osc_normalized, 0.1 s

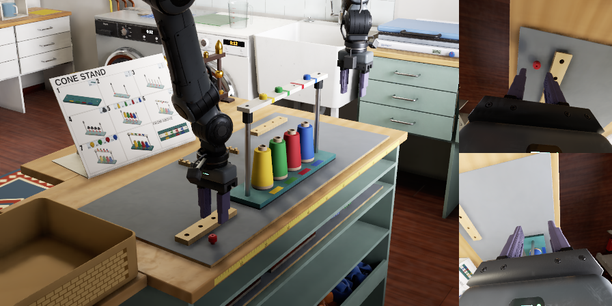R 182 -338 187, 0 0 -100, -100 0 0, 51. L 162 391 83, 0 -1 -100, 100 0 0, 38. Base. Camera -615 1397 742, 55 -75 -37, -81 -59 -1

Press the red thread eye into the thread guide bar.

[0.000, 0.000, 0.000, 0.000, 0.000, 0.000, -0.08, 0.000, 0.005, -0.008, 0.000, 0.000, 0.000, 0.19, 0.000, 0.000, 0.000]
